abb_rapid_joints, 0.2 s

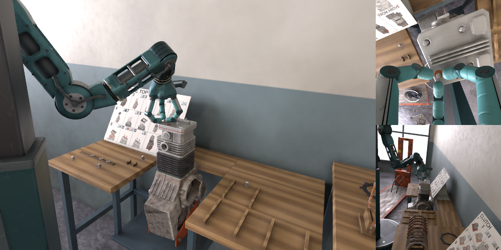R joints 88 23 100 44 -104 119, 181 -431 227, 6 -7 -100, -98 16 -7, 18, tips 0 -18 136, 15 9 137, -15 9 136. Torso joints 762. Base. Camera -592 -230 485, 89 -33 -32, -34 -94 4
MoveAbsJ [87.5,23.2,100.4,43.8,-104.0,119.4], vmax, fine, tool0;
g_MoveTo 18.3;
Set_thumb [0.0,-17.7,136.3];
Set_index [14.9,8.6,136.8];
Set_middle [-15.0,8.7,136.1];
Set_torso [761.6];
Set_base [0.0,0.0,0.0];

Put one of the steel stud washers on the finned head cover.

MoveAbsJ [87.6,24.0,101.6,44.2,-105.5,120.8], vmax, fine, tool0;
g_MoveTo 18.8;
Set_thumb [0.0,-17.9,136.4];
Set_index [14.4,8.4,136.7];
Set_middle [-14.7,8.7,136.1];
Set_base [-0.3,0.0,0.0];
